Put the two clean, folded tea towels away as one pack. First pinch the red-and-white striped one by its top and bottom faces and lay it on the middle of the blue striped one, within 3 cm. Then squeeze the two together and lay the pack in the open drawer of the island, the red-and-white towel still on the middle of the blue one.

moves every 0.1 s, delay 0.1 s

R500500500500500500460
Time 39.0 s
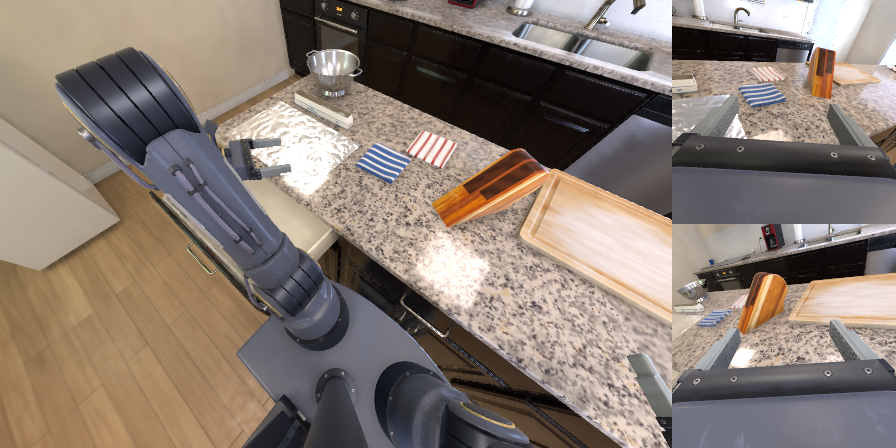C559 R627597250523519595595518474110e563527206 L468602369594513533534490407110e447535312

R497502506499499500460
R492504516498498499460 L500499499
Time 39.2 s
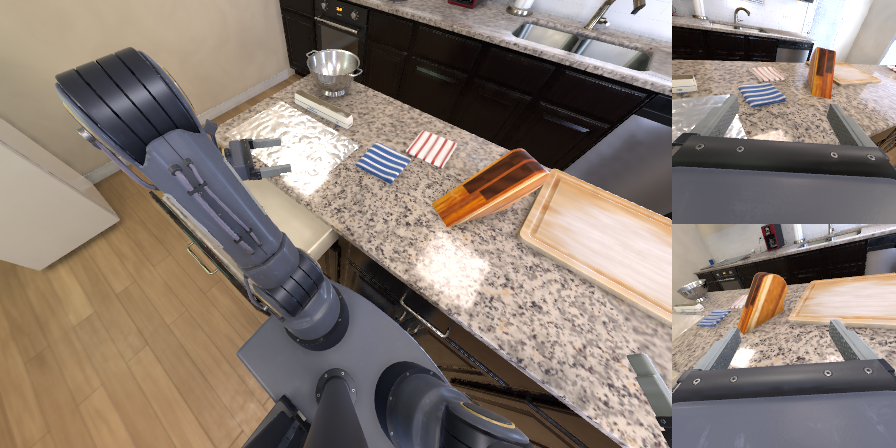C559 R627597251523519595595518474110e563527206 L468602369594513533534489407110e447535312

R485507528496496498500
R479511540494494498466
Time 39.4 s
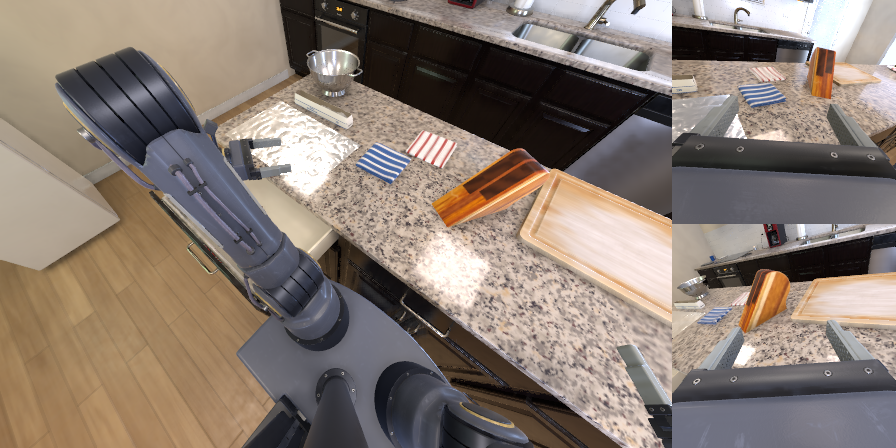C559 R624598256521521596596516476095e562527205 L468602369594513533534490407110e447535312

R477513546493494498500
R476513547493494498500
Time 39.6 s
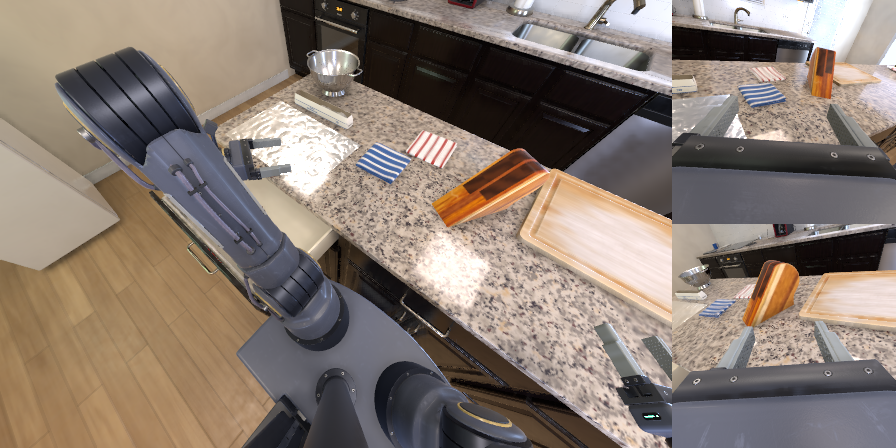C559 R619601265516526595597513480068e559527205 L468602369594513533534489407110e447535312

R476513547493493498500
R476513547493493498500
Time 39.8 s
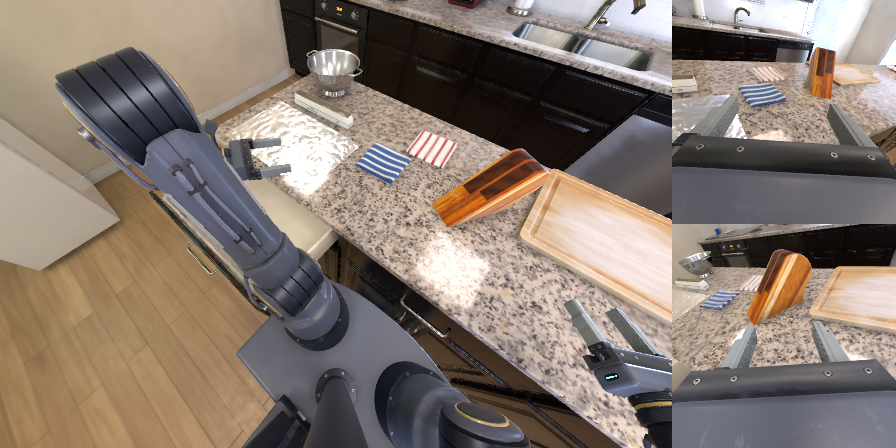C559 R613605279511532594598510485068e559528203 L468602369594513533534489407110e447535312

R477514547493494498500
R477513546493494498500
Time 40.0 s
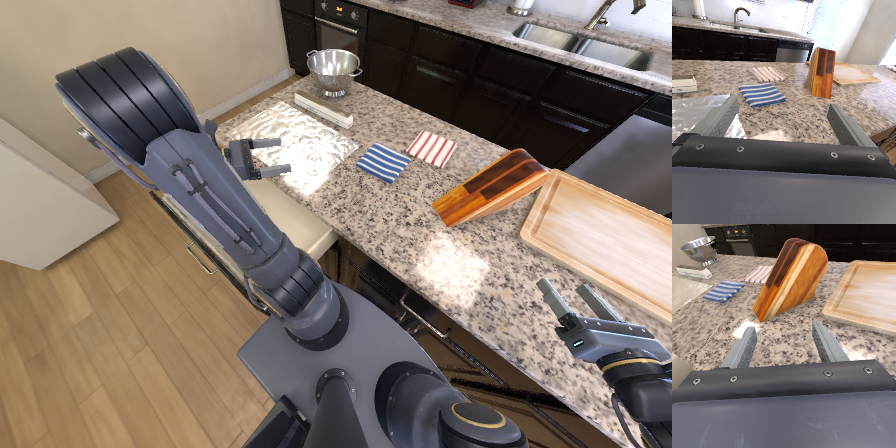C559 R609607287508535593599508488068e561528202 L468602369594513533534489407110e447535312

R477513547493493498500
R477513548493493498500
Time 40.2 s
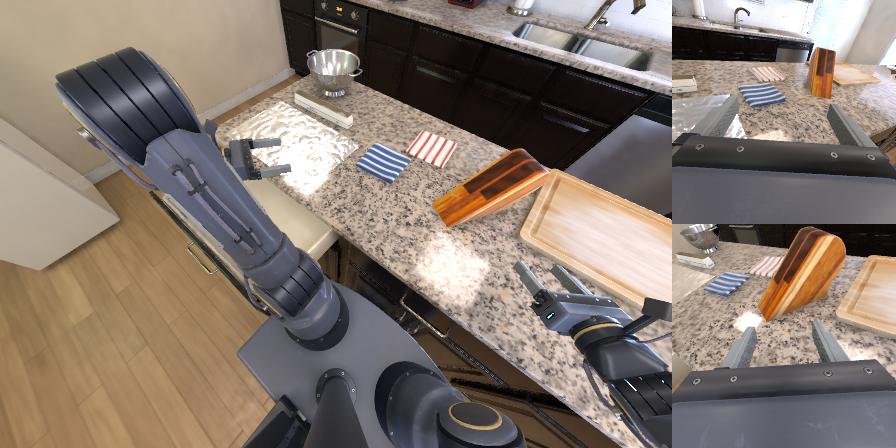C559 R603611300503542591600506494068e571530201 L468602369594513533534489407110e447535312

R476513548493494498500
R476512547494494498500
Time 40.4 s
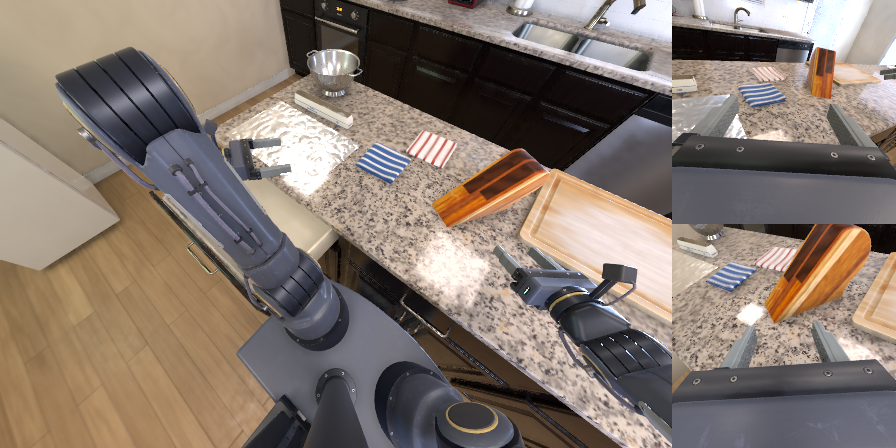C559 R597614310499546589600504499068e582532204 L468602369594513533534489407110e447535312

R476513547494493498500
R476514547493493498500
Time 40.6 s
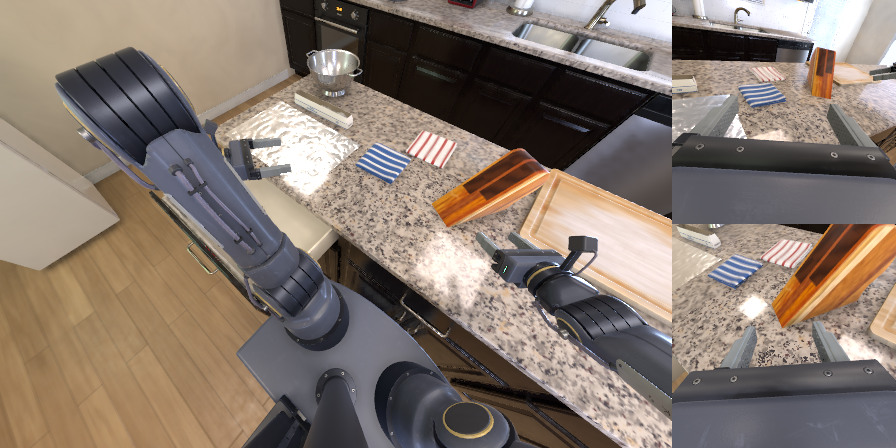C559 R593616318496549587600503502068e587534207 L468602369594513533534489407110e447535312

R476514546493493498500
R475513548493493498500
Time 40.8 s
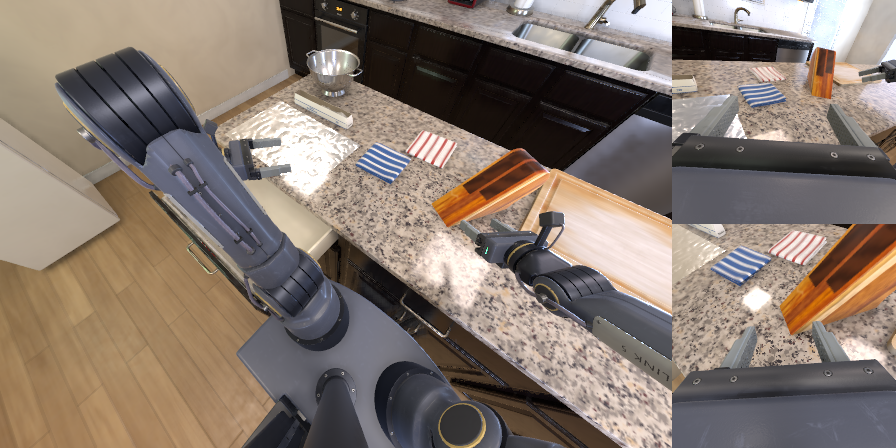C559 R586620331491555583600502509068e596537223 L468602369594513533534489407110e447535312

R476513547493494498500
R476513547493494497500
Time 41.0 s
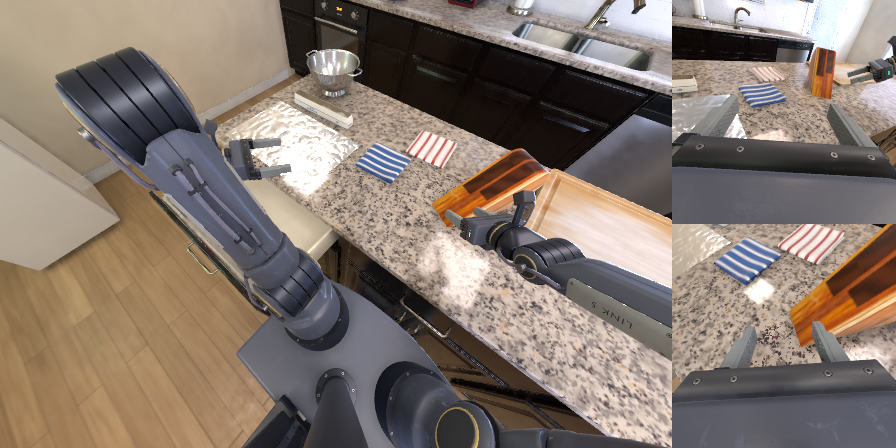C559 R582622339489559580599501513068e596537229 L468602369594513533534489407110e447535312

R477513546493493497500
R478512547493493498500
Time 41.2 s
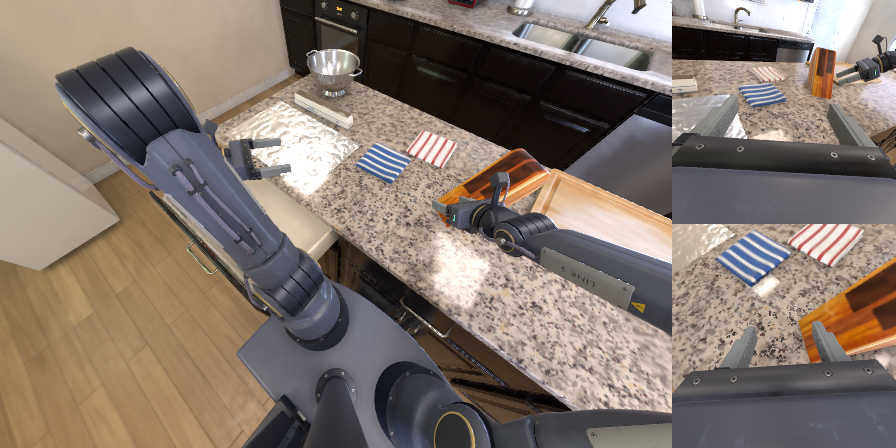C559 R576626352485565575598499520068e597542246 L468602369594513533534489407110e447535312

R479512546494494498500e503524547
R478512545494494498500e498526547
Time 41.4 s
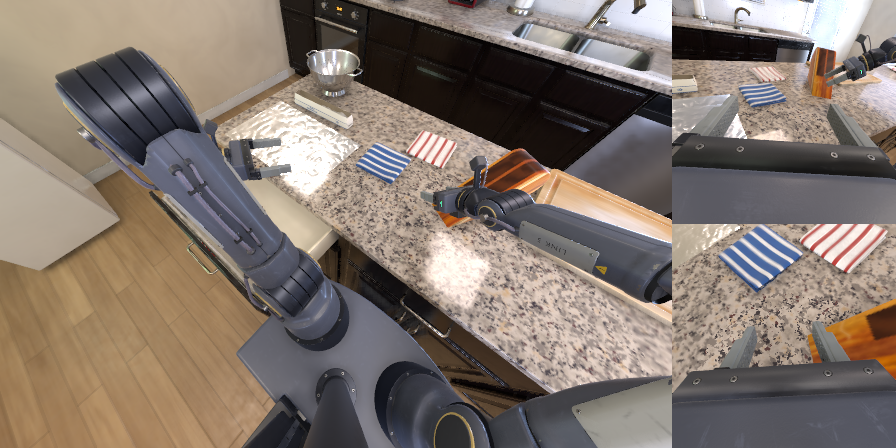C559 R572628360483568571597499523068e598545251 L468602369594513533534489407110e447535312

R477511544494494498500
R478512545494494498500
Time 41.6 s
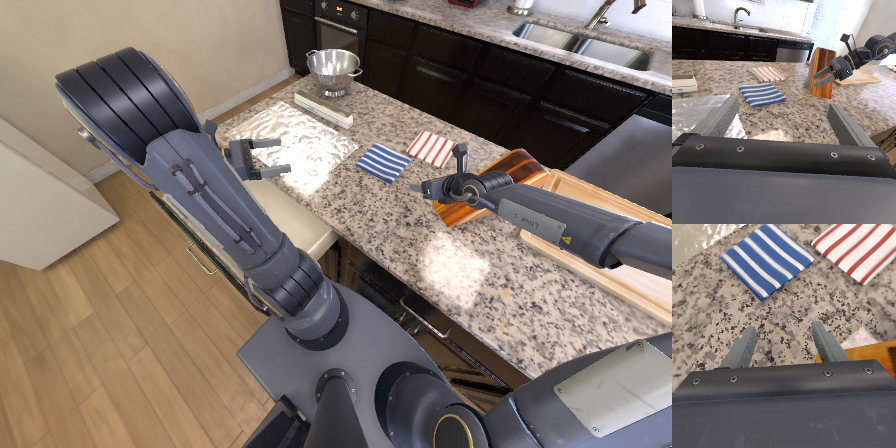C559 R567631370481572567596499528068e598550262 L468602369594513533534489407110e447535312

R477512546494493498500
R477512546494493498500
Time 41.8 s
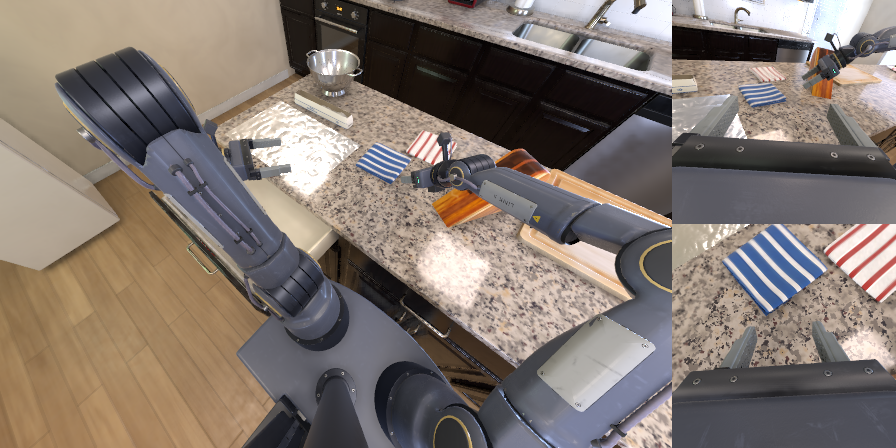C559 R562634380479576562594499533068e597558272 L468602369594513533534489407110e447535312

R479511543494494497500
R480510541494495498500
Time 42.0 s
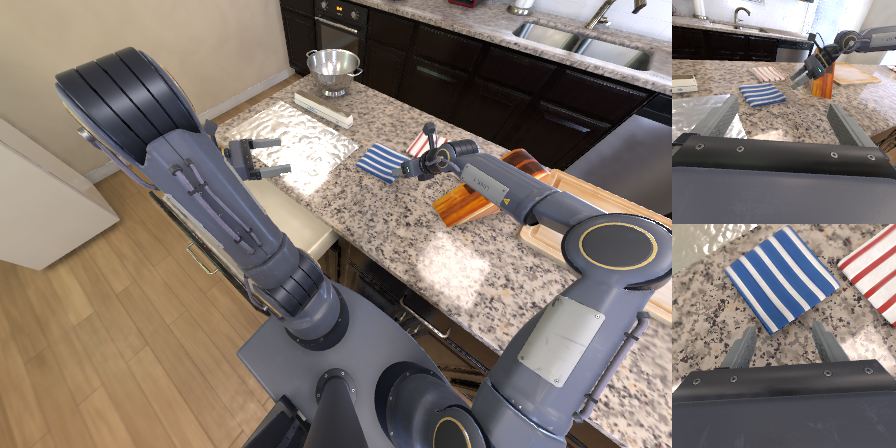C560 R557637390477579557592500538068e593568282 L468602369594513533534489407110e447535311

R483508535495495498500
R488506525497496499500
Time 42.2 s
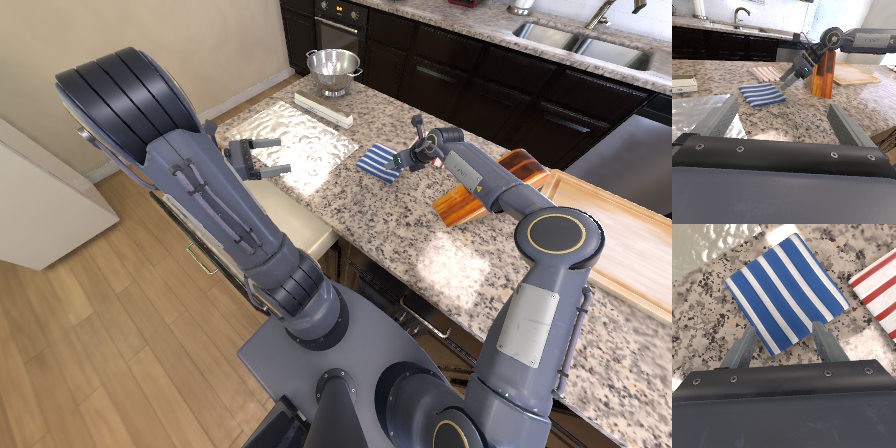C560 R551640401476583550590500543068e582582295 L468602369594513533534489407110e447535311

R494502514
R498500506
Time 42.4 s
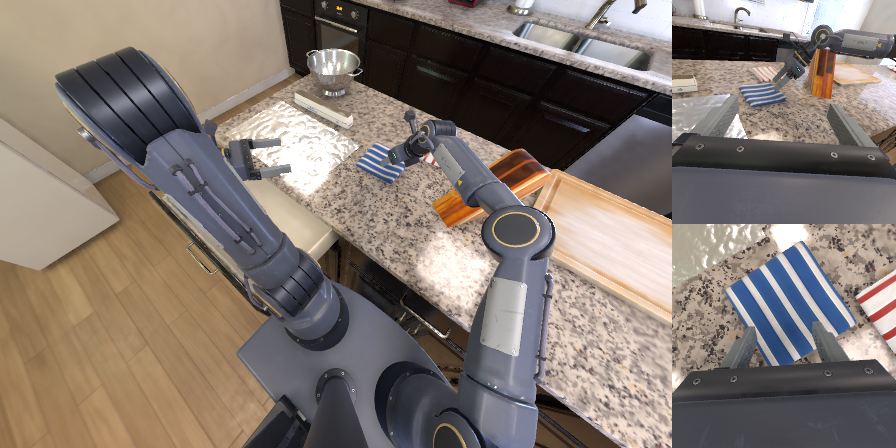C560 R550641404475584549590501544068e578586298 L468602369594513533534489407110e447535311

hold
R501499499500500499500
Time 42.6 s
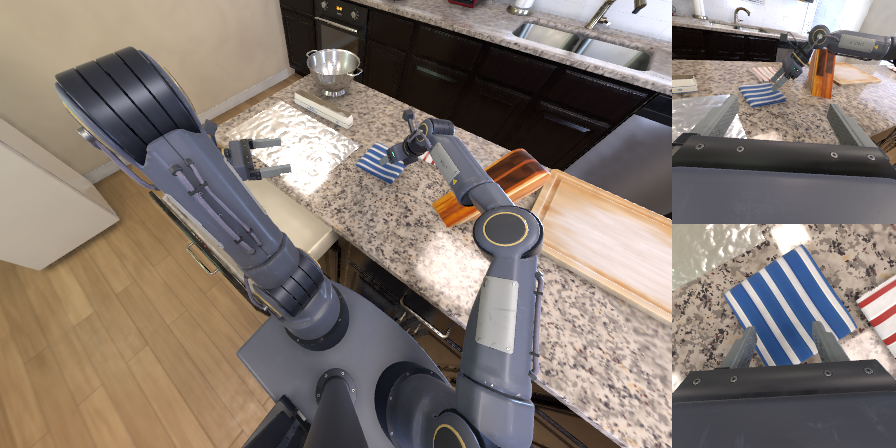C560 R549641405475583549590501544068e577587298 L468602369594513533534489407110e447535311

hold
hold
